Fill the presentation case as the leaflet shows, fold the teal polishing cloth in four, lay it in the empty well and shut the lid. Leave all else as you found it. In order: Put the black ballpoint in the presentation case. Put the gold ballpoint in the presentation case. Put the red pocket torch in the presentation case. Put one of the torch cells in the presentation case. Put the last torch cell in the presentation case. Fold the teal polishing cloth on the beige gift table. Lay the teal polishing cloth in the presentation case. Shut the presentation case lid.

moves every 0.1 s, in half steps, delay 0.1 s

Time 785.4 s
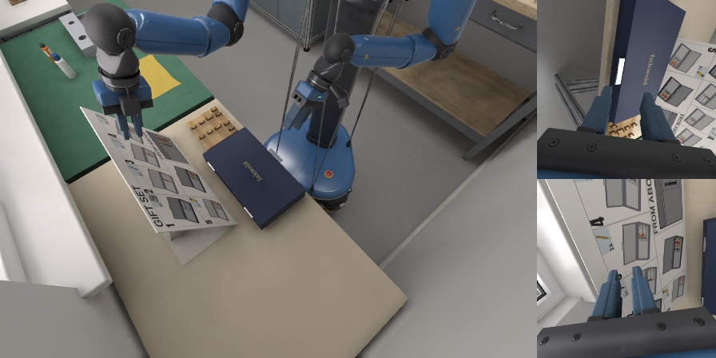C563 R414620341473594477577535554018e465603415 L509652370452579461439438450040e612621418

hold
hold
hold
hold
hold
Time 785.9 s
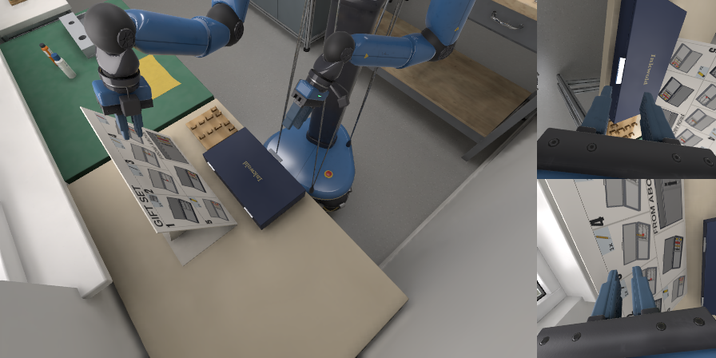C563 R414620341473594477577535554018e465603415 L509652370452579461439438450040e611621418

hold
hold
hold
hold
hold
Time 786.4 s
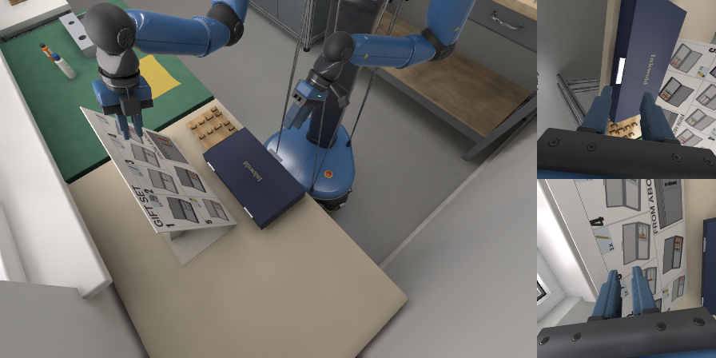C563 R414620341473594477577535554018e465603415 L509652370452579461439438450040e611621418

done
